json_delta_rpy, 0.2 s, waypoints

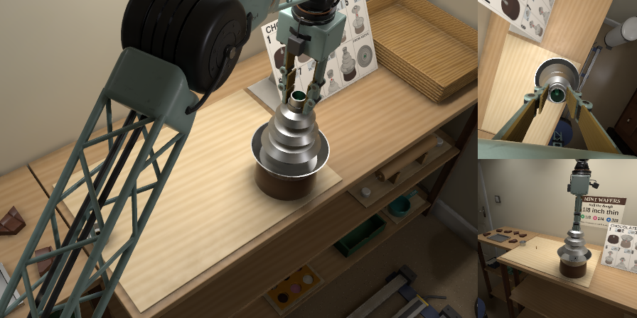R 995 137 309, 0 0 -100, 0 -100 0, 46. Base. Camera 153 -297 1187, 52 37 -77, 62 -79 4

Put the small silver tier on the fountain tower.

{"arm": {"position": {"x": -0.4, "y": -0.2, "z": -0.8}, "rotation": {"roll": 0.0, "pitch": -0.1, "yaw": 0.0}, "grip": 0.40}, "base": {"forward": 0.1, "left": 0.0, "turn_left": 0.0}}
